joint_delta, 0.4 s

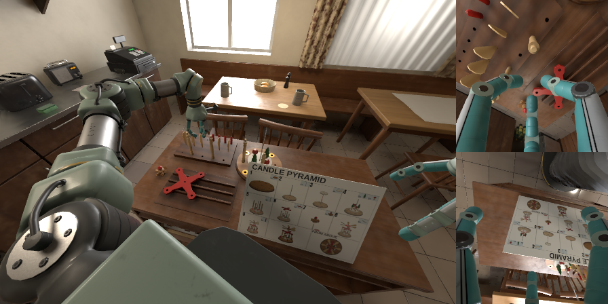R joints 105 45 -75 116 -120 138 114, 402 -204 391, 0 0 -100, 0 100 0, 142, tips 0 -82 147, 71 41 147, -71 41 147. L joints 98 61 -103 78 -117 103 -109, 520 478 218, 0 -1 -100, -4 -100 1, 30, tips 0 23 147, 20 -12 146, -20 -11 146. Torso joints 447. Base. Head 33 44. Camera 96 45 667, 60 39 -70, 54 -84 0

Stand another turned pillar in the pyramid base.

L488503484327520488337500t500500500i500500500m500500500 B500500500 E500500
